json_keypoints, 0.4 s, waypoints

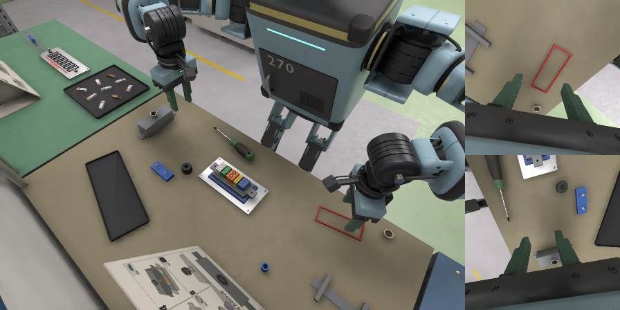R 405 -184 1049, 1 0 -100, 100 -1 1, 41. L 354 328 951, 0 1 -100, -88 -47 0, 65. Base. Camera 731 288 1504, -47 -41 -78, -65 76 -1
{"right": {"points": [404.2, -184.1, 1169.2, 374.8, -183.7, 1048.9, 435.5, -184.1, 1049.4]}, "left": {"points": [353.5, 327.2, 1071.2, 316.4, 308.1, 951.1, 391.0, 347.8, 951.4]}, "base": [0.0, 0.0, 0.000]}

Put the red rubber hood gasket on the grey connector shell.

{"right": {"points": [439.1, -290.9, 1193.4, 409.7, -291.1, 1073.1, 470.4, -291.5, 1073.6]}, "left": {"points": [333.4, 326.5, 1012.2, 291.7, 318.3, 892.3, 374.2, 336.9, 892.2]}, "base": [0.2, -0.1, 0.000]}
